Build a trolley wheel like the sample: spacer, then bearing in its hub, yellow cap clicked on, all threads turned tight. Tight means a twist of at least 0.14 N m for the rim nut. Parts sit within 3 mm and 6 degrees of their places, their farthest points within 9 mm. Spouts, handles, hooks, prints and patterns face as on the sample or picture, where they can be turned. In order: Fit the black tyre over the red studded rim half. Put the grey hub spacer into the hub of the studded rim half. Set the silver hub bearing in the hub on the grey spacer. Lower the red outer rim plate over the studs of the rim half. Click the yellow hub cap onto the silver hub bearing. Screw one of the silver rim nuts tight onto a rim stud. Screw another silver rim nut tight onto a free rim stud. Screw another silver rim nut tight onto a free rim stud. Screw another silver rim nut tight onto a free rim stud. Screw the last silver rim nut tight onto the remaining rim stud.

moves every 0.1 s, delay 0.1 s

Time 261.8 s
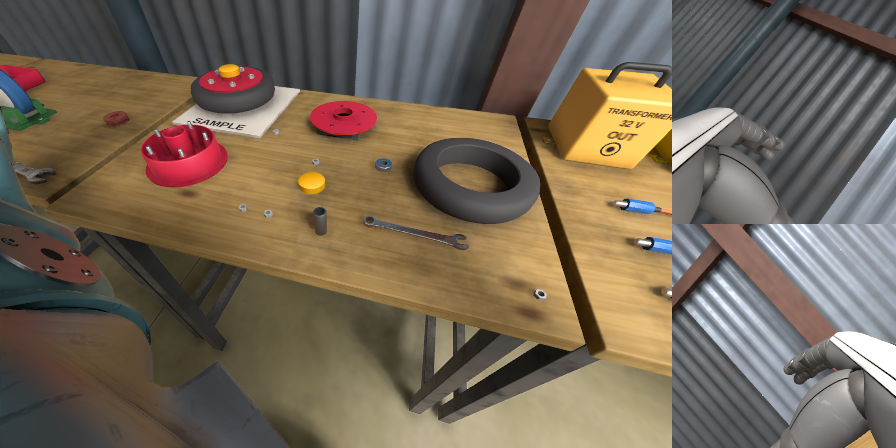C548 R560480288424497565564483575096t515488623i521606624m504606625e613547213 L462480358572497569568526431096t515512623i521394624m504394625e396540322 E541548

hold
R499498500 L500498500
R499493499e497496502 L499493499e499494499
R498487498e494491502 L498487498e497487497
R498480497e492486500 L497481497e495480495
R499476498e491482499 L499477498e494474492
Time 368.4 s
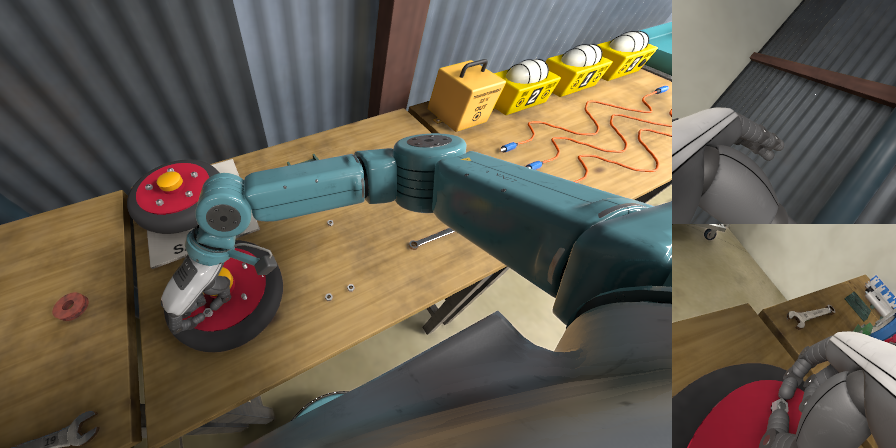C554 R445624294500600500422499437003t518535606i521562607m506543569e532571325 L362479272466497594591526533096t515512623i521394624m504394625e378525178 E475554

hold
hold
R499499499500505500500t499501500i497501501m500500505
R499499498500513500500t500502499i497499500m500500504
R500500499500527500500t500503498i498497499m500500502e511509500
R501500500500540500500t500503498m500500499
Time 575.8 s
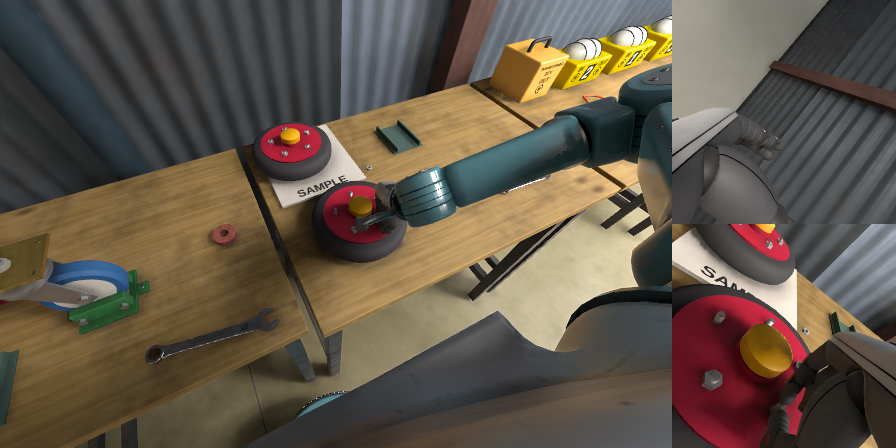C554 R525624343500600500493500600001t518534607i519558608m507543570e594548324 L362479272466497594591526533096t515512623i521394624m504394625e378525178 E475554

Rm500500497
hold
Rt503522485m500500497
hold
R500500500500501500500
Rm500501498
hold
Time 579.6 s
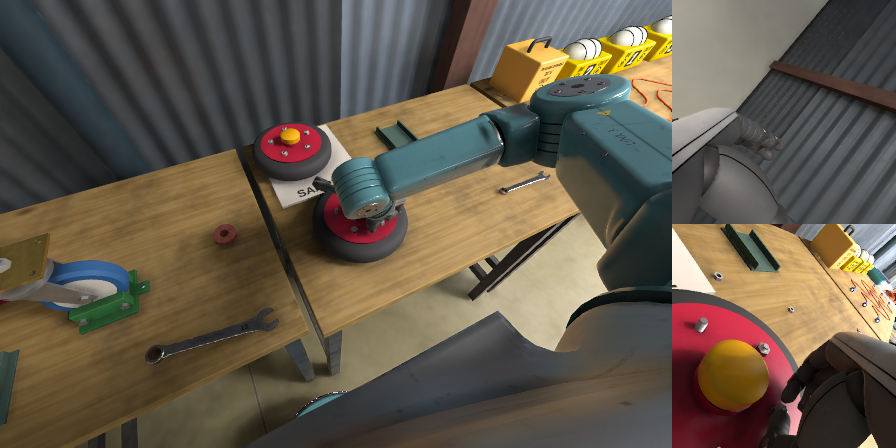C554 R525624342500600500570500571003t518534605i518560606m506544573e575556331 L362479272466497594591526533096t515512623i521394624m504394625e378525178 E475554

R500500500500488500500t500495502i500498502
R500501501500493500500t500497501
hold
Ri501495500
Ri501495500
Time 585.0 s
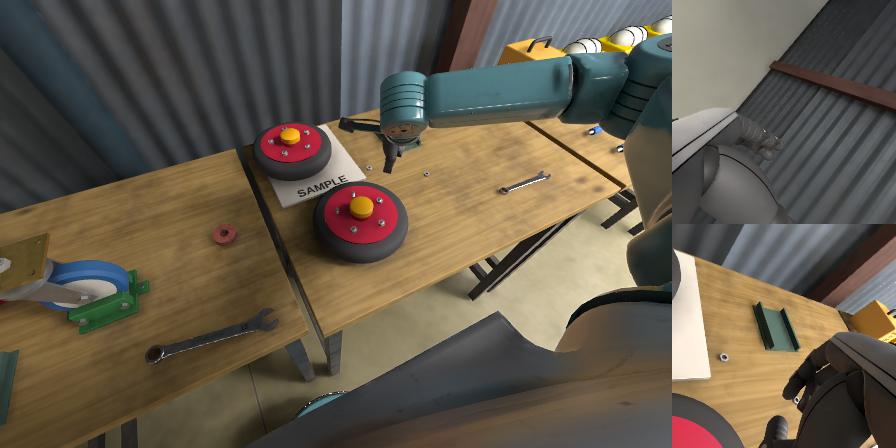C554 R531606371500600500535500594010t517529606i517565608m506543574e591543326 L362479272466497594591526533096t515512623i521394624m504394625e378525178 E475554

R515498524500482501500
R515499523500482501500
R516500521500482500500
R516502519501482500500
R515504518501482500500
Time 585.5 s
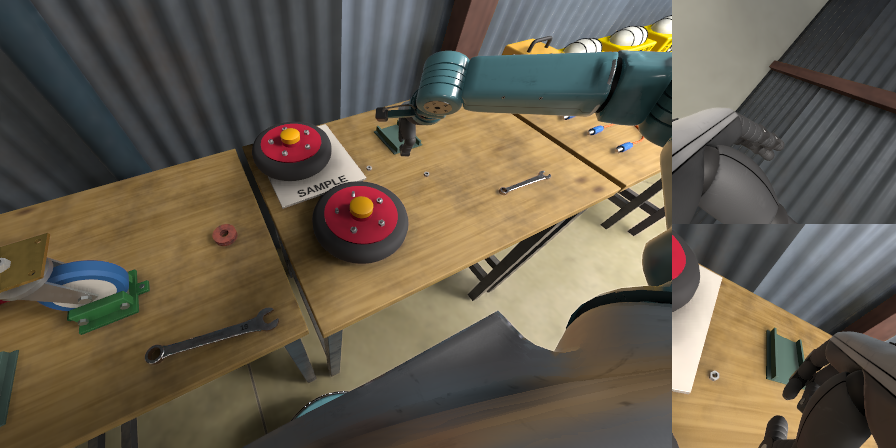C554 R539606383500600499504501600010t517529606i517565608m506543574e599542321 L362479272466497594591526533096t515512623i521394624m504394625e378525178 E475554

R516506516500482500500
R516508514500481500500e506498495
R517510513500481500500
R517512511500482500500
R518517509500482500500
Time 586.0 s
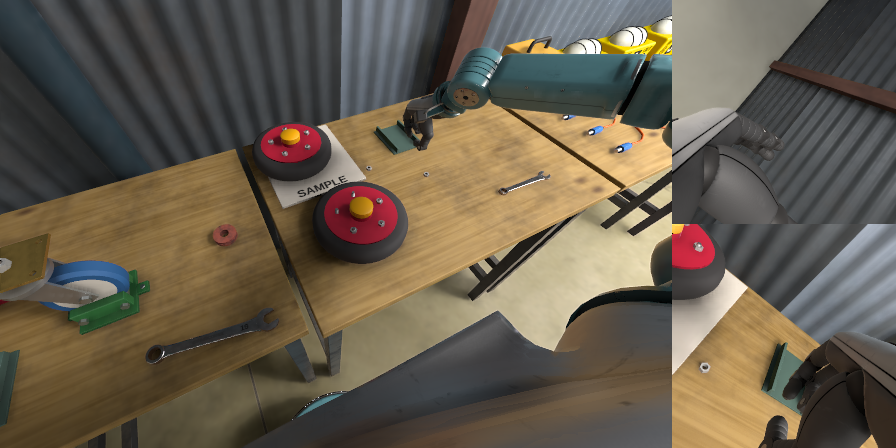C554 R547609391500600500471500596010t517529606i517565608m506543574e603543318 L362480272466497594591526533096t515512623i521394624m504394625e378525178 E475554

R519520508500482500500
R521524506500482500500
R522527504501482500500
R522530502501484500500
R518527500501487500500
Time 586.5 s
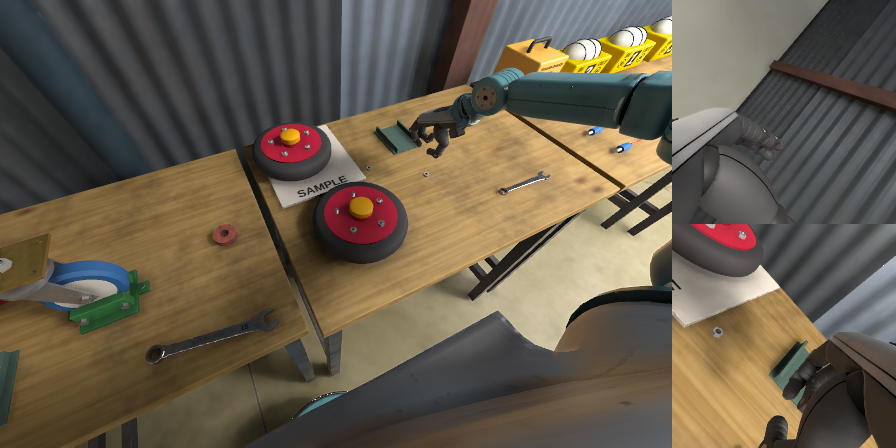C554 R557620395500600500442500582010t517529606i517565608m506543574e604547317 L362480272466497594591526533096t515512623i521394624m504394625e378525178 E475554

R513521498500491500500
R507512498500495500500
R503505499
hold
hold
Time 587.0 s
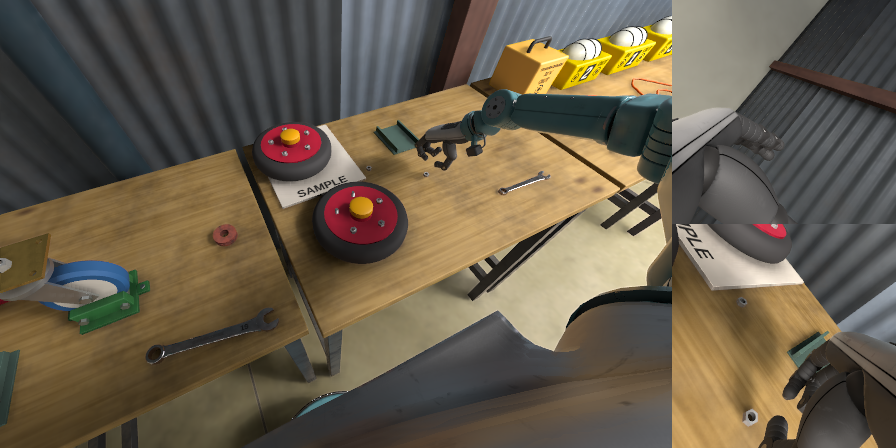C554 R563629395500600500432500573010t517529606i517565608m506543574e603552317 L362480272466497594591526533096t515512623i521394624m504394625e378525178 E475554

R498507497
R496515494
R496519494
R497517497t500502500i500497500
R498513499t500505500i500495500
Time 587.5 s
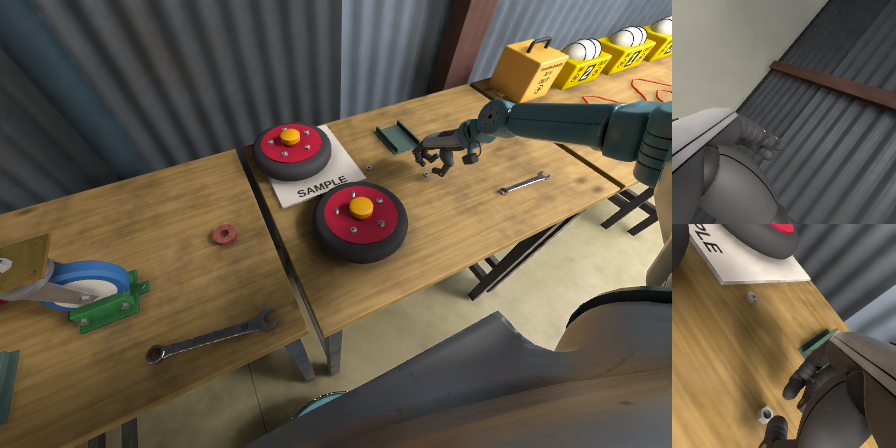C554 R562634393500600500432500573010t517529606i517565608m506543574e602554317 L362480272466497594591526533096t515512623i521394624m504394625e378525178 E475554

R500509500
R500505500i500495500
R500502500i500495500
Rt500501500
Rt500498500i500499500
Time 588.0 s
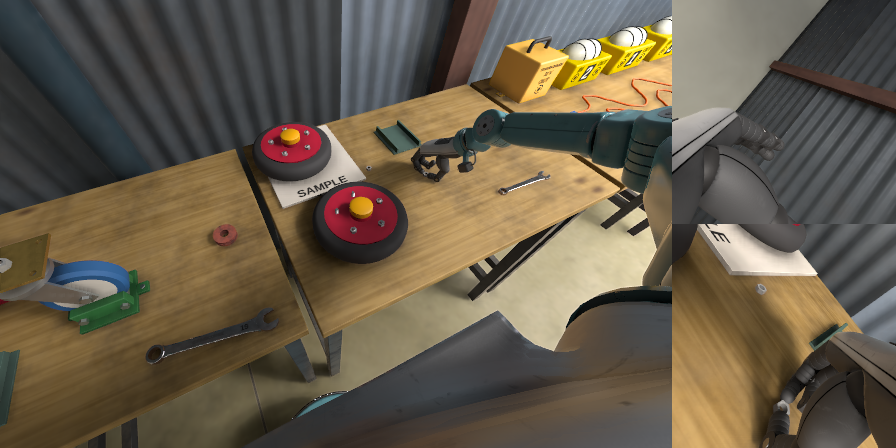C554 R562638393500600500432500573003t517534606i518559608m506543574e601556318 L362480272466497594591526533096t515512623i521394624m504394625e378525178 E475554

Rt501501499i501498498m500500499
Rt501504498i501496497m500500497
Rt501505497i501495497
Rt501505498i501494498m500500497
Rt501506498m500500497
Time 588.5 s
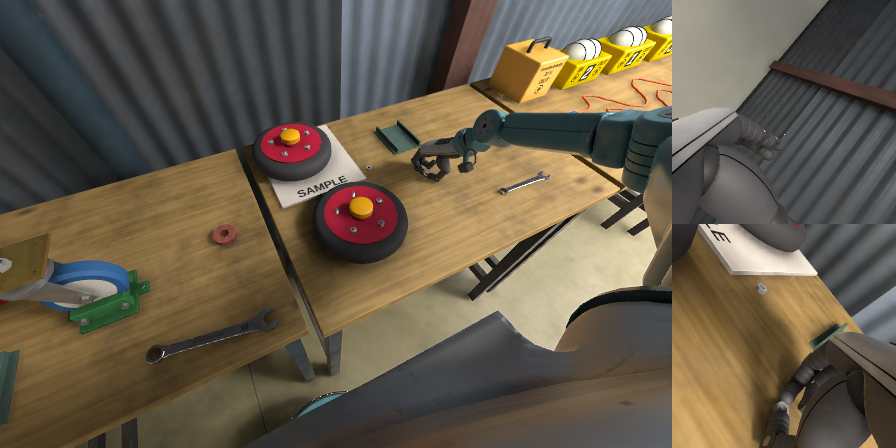C554 R562639393500600500432500573002t518534606i519558607m506543572e601556318 L362480272466497594591526533096t515512623i521394624m504394625e378525178 E475554

Rt500506498m500500497
Rm500500497
Rt500506497m500500497
hold
R499497499500498500500m500500497
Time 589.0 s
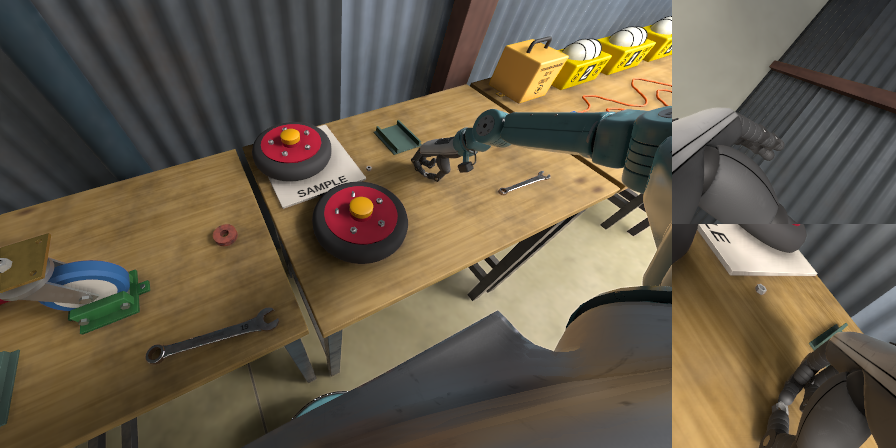C554 R562638393500600500432500573002t518534606i519557608m506544567e601556318 L362480272466497594591526533096t515512623i521394624m504394625e378525178 E475554

R498490499500496500500
R493479497501492500500
R486468492503487501500m500501498e510484496
R482464489505484501500
R483469489506483500500
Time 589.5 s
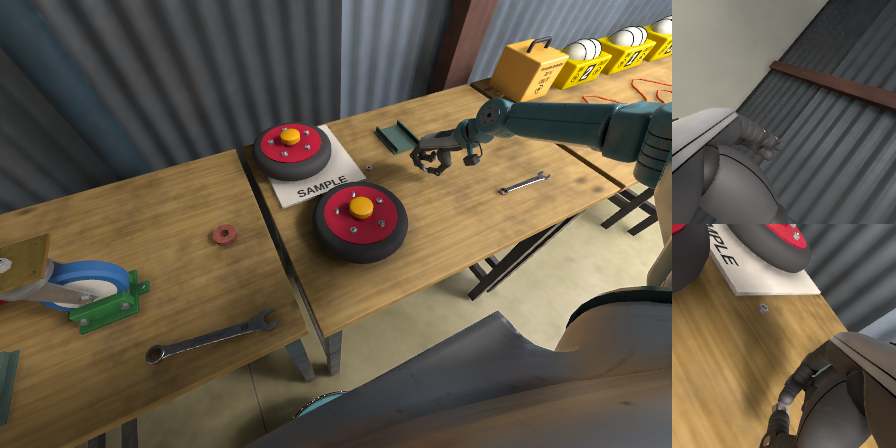C554 R559630391500600502424498565002t518534606i519558608m506544564e603552317 L362480272466497594591526533096t515512623i521394624m504394625e378525178 E475554

R485477490508483500500
R485483490509484500500
R485486490509484500500
R484489490508484499500
R483491490507483498500
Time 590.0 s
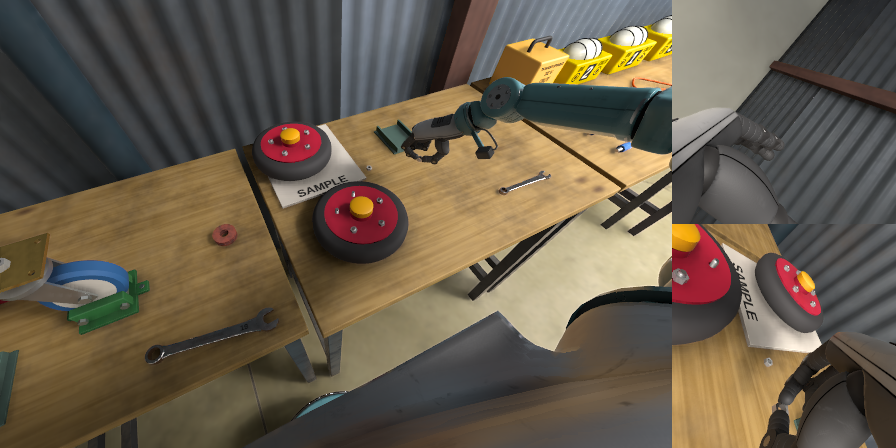C554 R550618386498599516408491539002t518534606i519558608m506545563e608548313 L362479272466497594591526533096t515512623i521394624m504394625e378525178 E475554

R482493489506483497500
R479494488504483497500
R477495487502482496500
R476496487500482496500
R475498487497483496500
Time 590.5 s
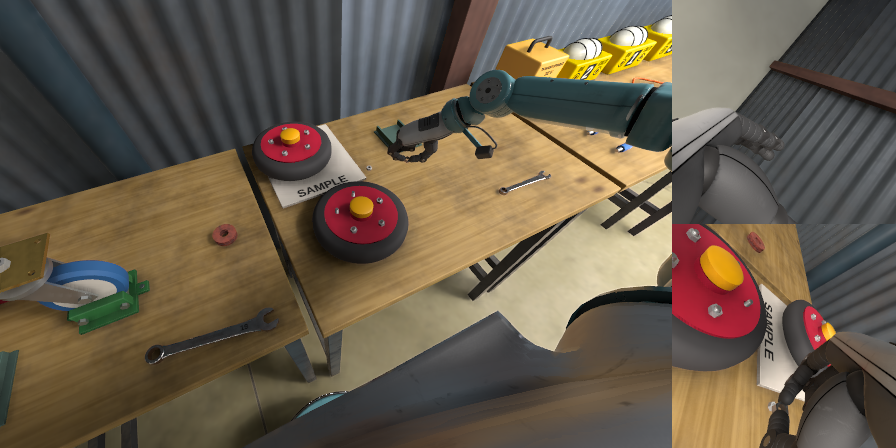C554 R540614381496597525401494508002t518534606i519558608m506545563e606548315 L362479272466497594591526533096t515512623i521394624m504394625e378525178 E475554

R475500488494483496500
R475500488493483495500e476500518
R474501488492484496500e473500519
R475502488491485496500
R475503488491484497500
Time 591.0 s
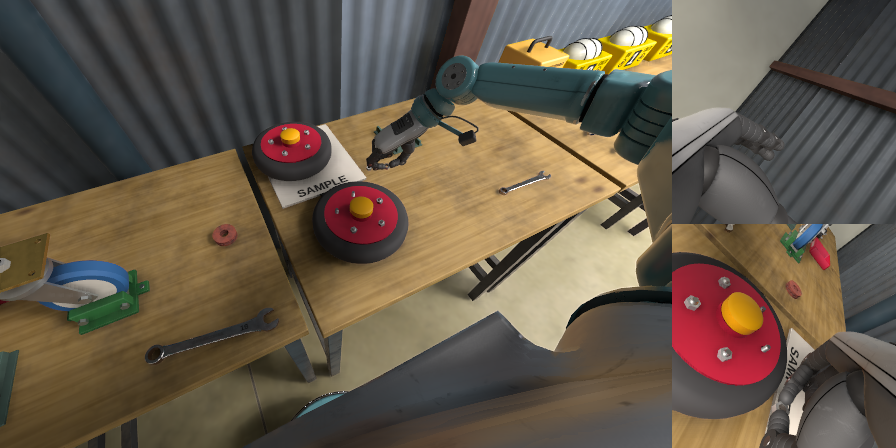C554 R527614374497599515402501478002t518534606i519558608m506545563e596549323 L362479272466497594591526533096t515512623i521394624m504394625e378525178 E475554

R474502488492483497500
R474504486494484498500
R473505486495485499500
R477506488497487499500
R482506490499491499500
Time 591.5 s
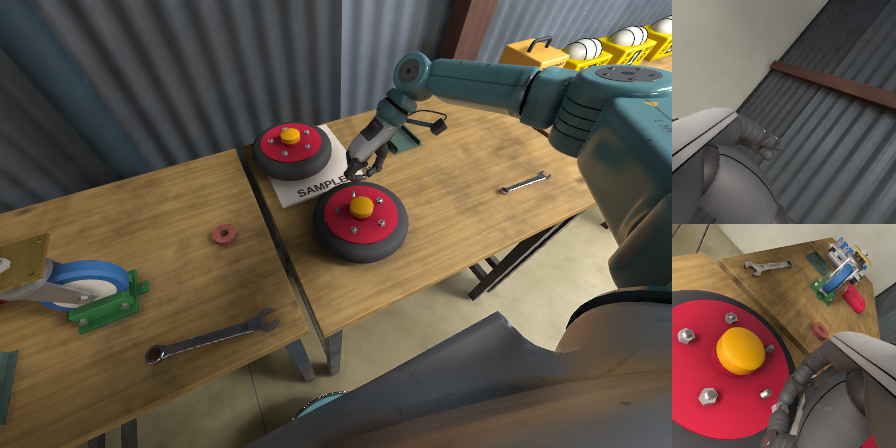C554 R514616366499600501413500451002t518534606i519558608m506545563e580552330 L362479272466497594591526533096t515512623i521394624m504394625e378525178 E475554

R489504493500495500500
R495502497
hold
hold
hold
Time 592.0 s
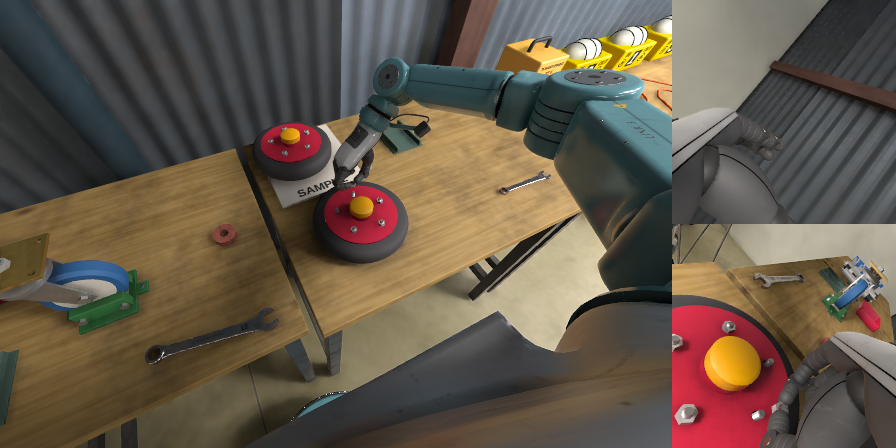C554 R509617364500600500418500443002t518534606i519558608m506545563e575554332 L362479272466497594591526533096t515512623i521394624m504394625e378525178 E475554

R502505498500502500500e503498499
R504511496500503500500
R504512497500503500500
R502510499
R500507500
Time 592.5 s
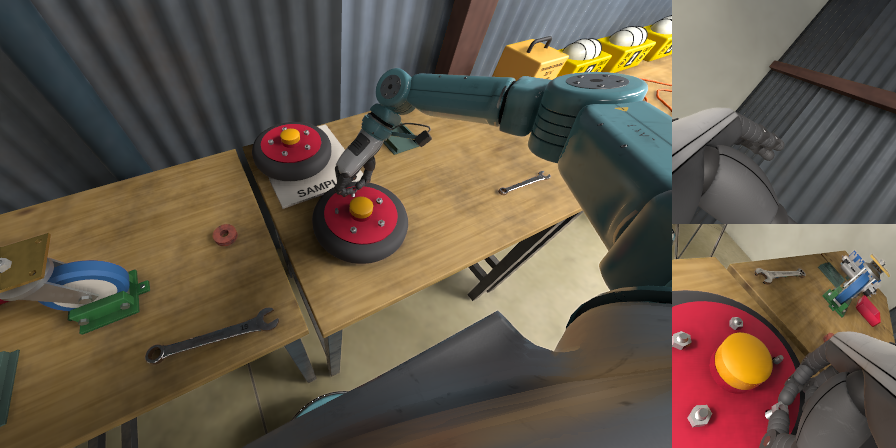C554 R510622363500600500416500446002t518534606i519558608m506545563e576554331 L362480272466497594591526533096t515512623i521394624m504394625e378525178 E475554

R499507500
hold
hold
hold
R501501501500521500500t501508497i501491495
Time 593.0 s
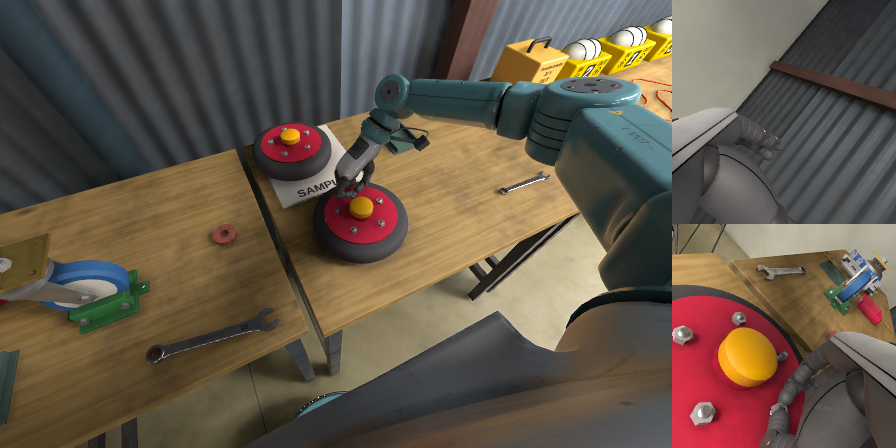C554 R509624363500600500416500446002t518534606i519558608m506545563e576556331 L362480272466497594591526533096t515512623i521394624m504394625e378525178 E475554

R502502501500541500500t501508496i501490494
R502501501500547500500t501509496e536487488
R502502501500543500500i502490494
R502501501500535500500t500505498i501494497e516482495
R501500500500521501500t500501500i500499500
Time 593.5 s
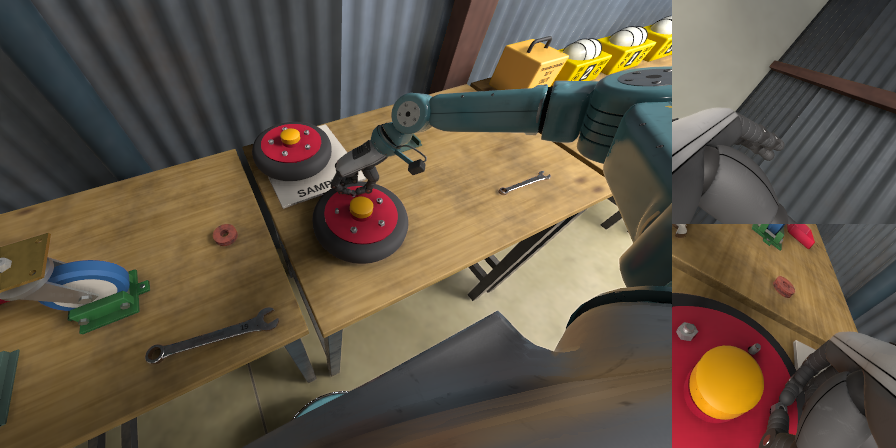C554 R510623363501600500400501508002t518534606i518558608m506545563e588551327 L362480272466497594591526533096t515512623i521394624m504394625e378525178 E475554

R501499500500503501500t500499500i500501500
R501499501500482500500t500498500i500502500e496515500
R500500500499467500500t500497500i500503500
R499501499499456500500
R499500499500449500500t500499500
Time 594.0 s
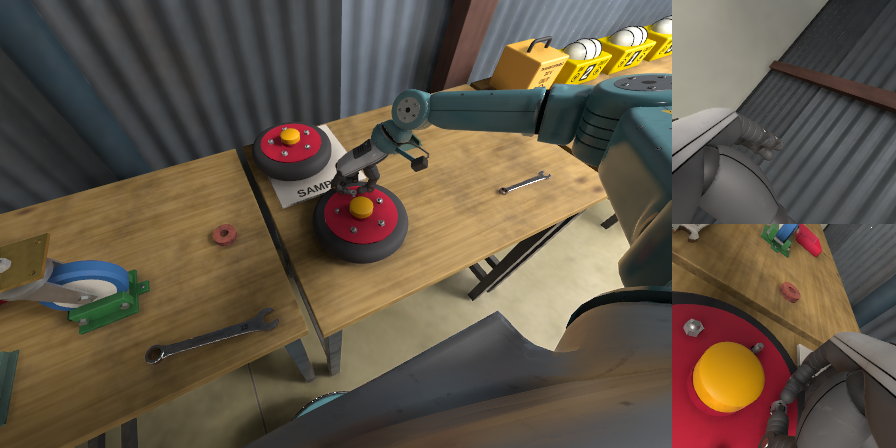C554 R510623363500600500401500488006t518532606i518561608m506545563e588553327 L362479272466497594591526533096t515512623i521394624m504394625e378525178 E475554

R499499499500444501500i500501500
R499500498500443500500
R499499499500454500500t499504500i500496499m500499511
R499499500500475499500
R500500501501504499500
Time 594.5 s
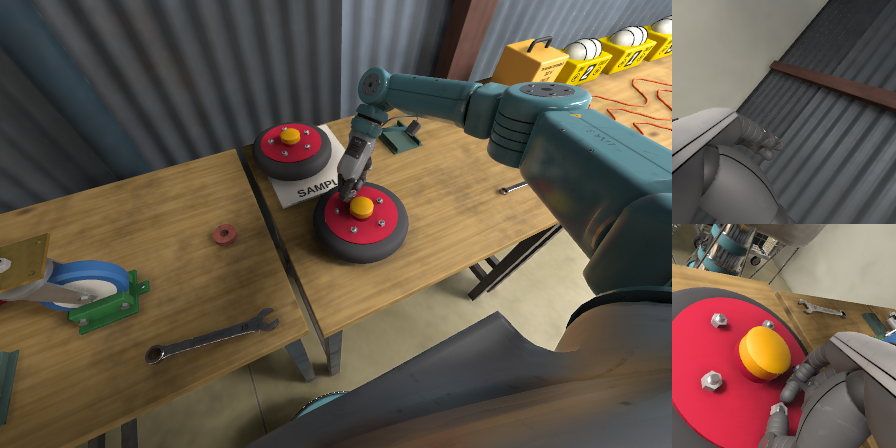C554 R510623362499600499446499416004t518533606i518560608m506543568e565558333 L362479272466497594591526533096t515512623i521394624m504394625e378525178 E475554

R501501501501532499500t500501499i500498499e536496495
R502501501500550500500t502508496i502493496m500500499
R502500501500557500500t502515491i503485490m500500497
R502500501500554500500t503519488i504481487
R502500500500548500500t502518489i503482488m500500497e536484488
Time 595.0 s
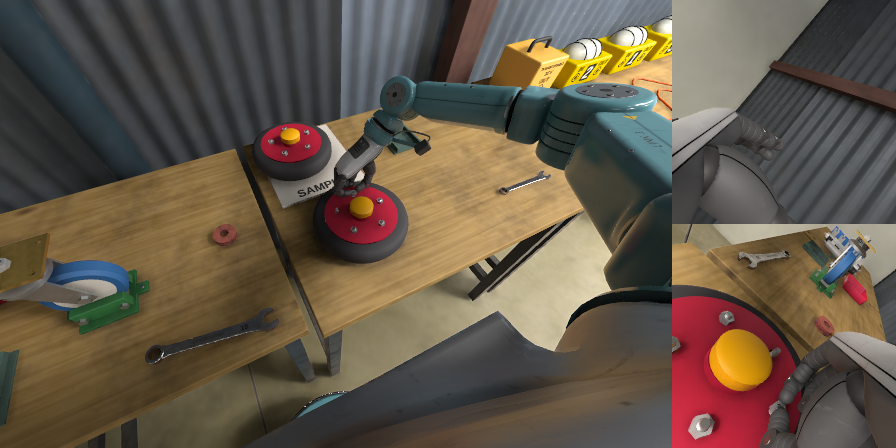C554 R510623363501600500405501468001t518535606i519559608m506543572e580557329 L362479272466497594591526533096t515512623i521394624m504394625e378525178 E475554

R502500500500543500500t501516491i502483490m500500497
R501500500500531501500t501508496i501492496m500500499
R501500499500515502500t500499500i501500500m500500502
R500501499500493501500i500501500
R500501500500474499500t500497500i500502500e488517503
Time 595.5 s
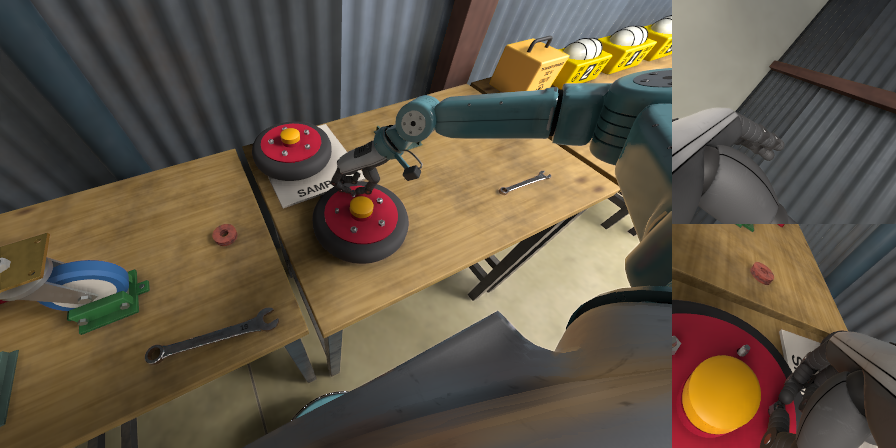C554 R510623363500600500402500519001t518535606i519559608m506543570e591551325 L362479272466497594591526533096t515512623i521394624m504394625e378525178 E475554

R499500499500462500500t500497500i500503500
R499500499499454501500t500498500
R499500499500447501500
R498500499500443500500m500500501
R499500499500445500500t500502501i499497500m500500503
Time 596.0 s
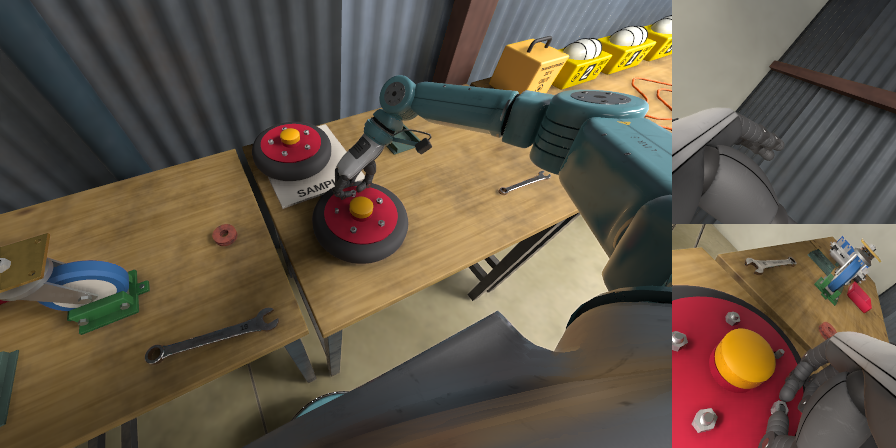C554 R510623362500600500416499445005t518533606i519562608m506543571e579559329 L362479272466497594591526533096t515512623i521394624m504394625e378525178 E475554

R499499499500462500500t500501500i499498499
R500499500501485499500t500508497i500492496m500500499
R501500501501516499500t500501499i500498499m500500501e517496499
R501501501501541499500t501509495i502492496m500500498
R501500501500554499500t502516491i503485492m500500497
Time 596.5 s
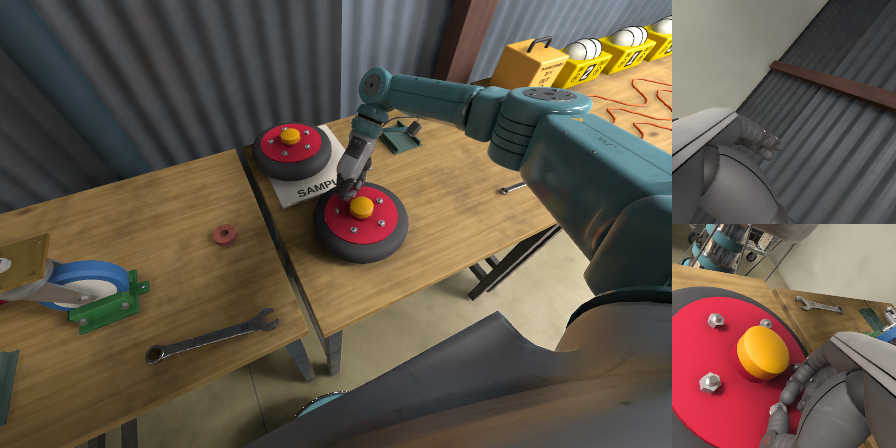C554 R510623362500600500434500425002t518534606i519558607m507543573e565559332 L362480272466497594591526533096t515512623i521394624m504394625e378525178 E475554

R502500501500557500500t503520487i504481487e555493484
R502500501500553500500m500500497
R502501501500547500500t503520488i504481488m500500497
R501501501500539501500t501513493i502487493m500500498
R501500500500524501500t500503499i501497499m500500501
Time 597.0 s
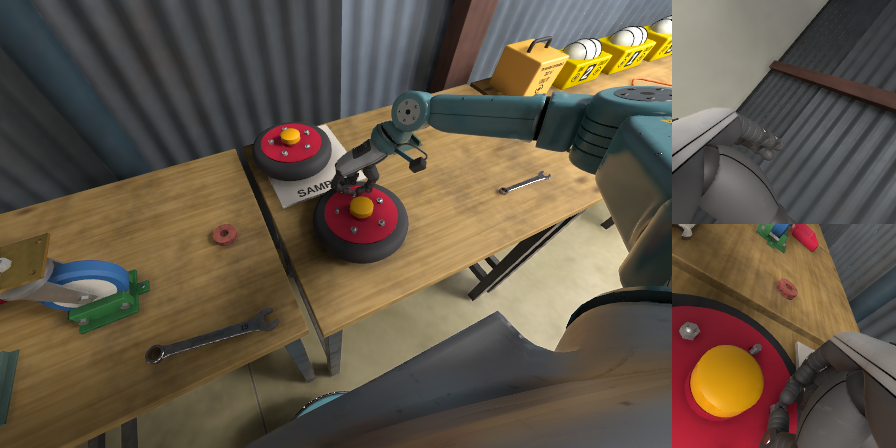C554 R510623363501600500400501506001t518535606i518558608m507543569e589556326 L362479272466497594591526533096t515512623i521394624m504394625e378525178 E475554

R500501500500505501500t499499500i500501500
R500501501500483500500t500498500i500502500
R500501500500467500500t500497500i500503500
R499500499500457500500t500498500
R498500499500450501500
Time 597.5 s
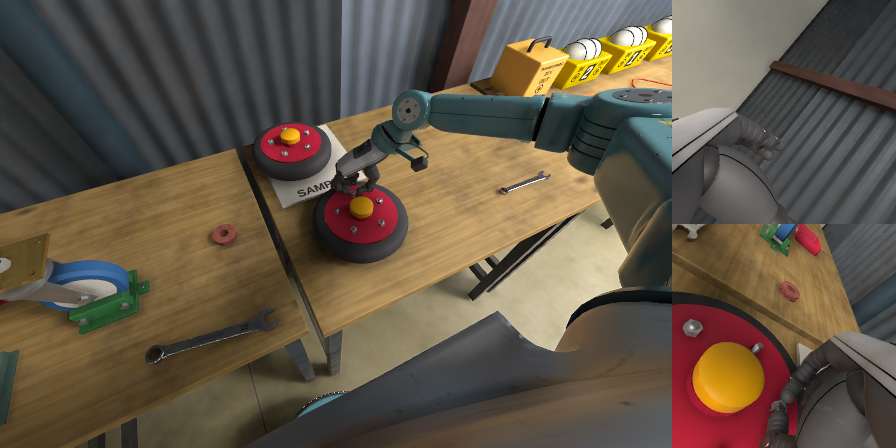C554 R510623363501600500401501489004t518533606i518561608m507543570e589556326 L362479272466497594591526533096t515512623i521394624m504394625e378525178 E475554

R498500499500445501500i500501500m500500501
R499500499500443500500m500500502
R499499499500453500500t500503500i500498500m500500504
R499499500500473500500t500505498i500495498m500500502
R501500501501500499500t500501500i500498500m500500502
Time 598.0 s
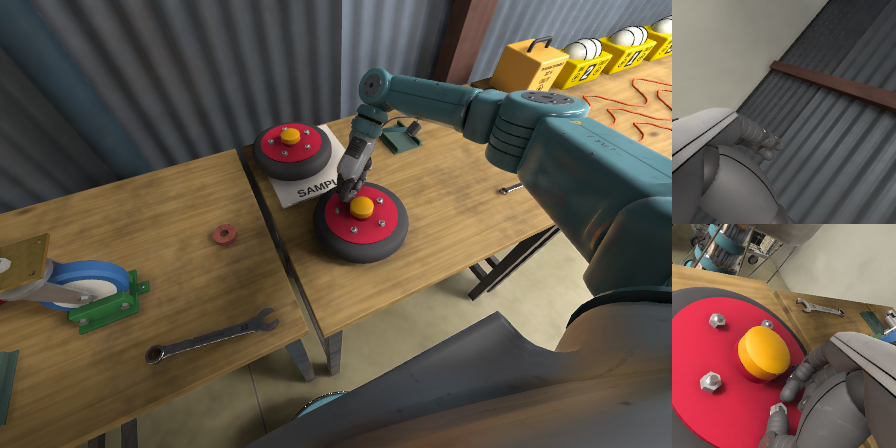C554 R510623362499600499445499416004t518533607i519561608m507543573e565560332 L362479272466497594591526533096t515512623i521394624m504394625e378525178 E475554

R501500501501529499500t500503499i500497499e533498495
R501500501501549499500t501511494i502491495m500500499
R501500501500557499500t502518489i503484490m500500497
R501500501500555500500t502521487i504481487e550492484
R502500500500550501500m500500497
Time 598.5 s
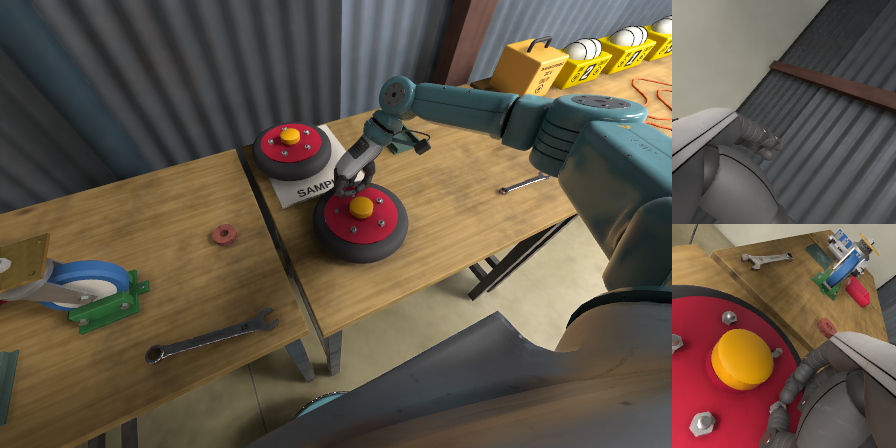C554 R510623363501600500406501466001t519535606i519559608m507543572e579560329 L362479272466497594591526533096t515512623i521394624m504394625e378525178 E475554

R502501500500545501500t502518489i503483489m500500497
R501500500500532501500t501508496i502491496m500500499
R500500500500515501500t500499500i501500500m500500502
R500501500500493500500i500501500
R499501500500473499500t500498500i499502500
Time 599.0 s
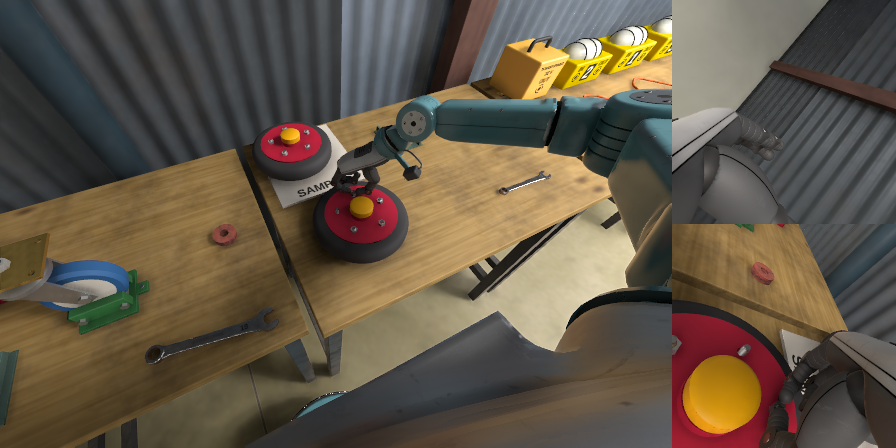C554 R510623363500600500402500518001t519535606i520559608m507543570e592555324 L362479272466497594591526533096t515512623i521394624m504394625e378525178 E475554

R499500499500460500500i499502500
R499500499500452501500
R499500499500446501500t500499500i500501500
R498500499500443500500i500501500m500500501
R498499499500446500500t499503500i500497500m500500503
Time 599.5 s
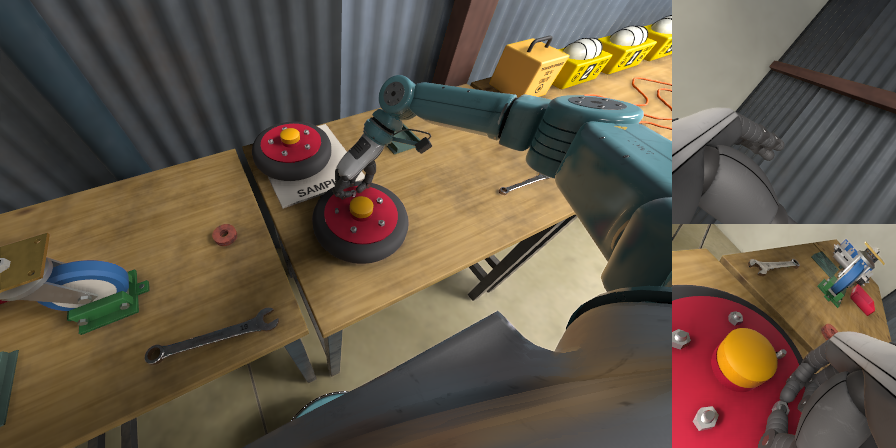C554 R510623362500600500418500443004t519534606i519561608m507543571e578560329 L362479272466497594591526533096t515512623i521394624m504394625e378525178 E475554

R499499500500464500500t499503499i500497499m500500502
R500499500501488499500t499504498i500496498m499500500
R501501501501519499500t500505498i500497498m500500498
R501501501501543499500m500500497e547499491
R502500501500555499500t500505498i500497499
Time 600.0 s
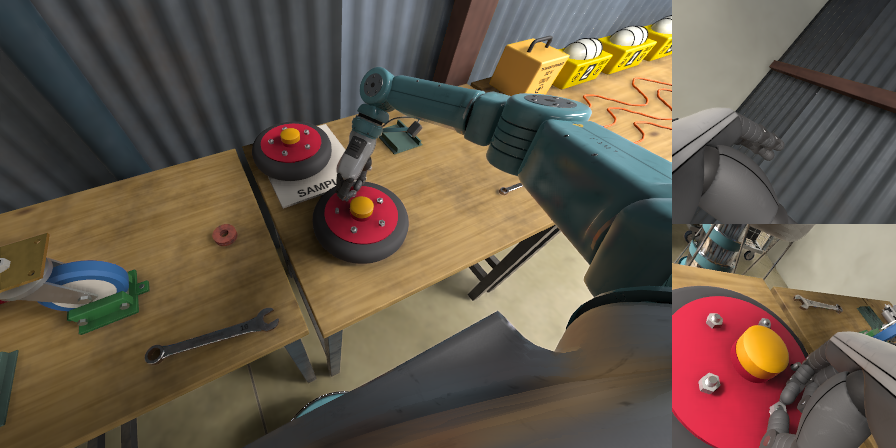C554 R510623362500600500432500426001t518535606i518559607m506543572e566561332 L362479272466497594591526533096t515512623i521394624m504394625e378525178 E475554

R502501501500556500500t501506497i501496498m500500498
R502501501500553500500i501495498
R502501501501548500500t501507496i501494497
R501501500500537500500t500504498i500497498e523488491
R500500500500521501500t499500500i500499500
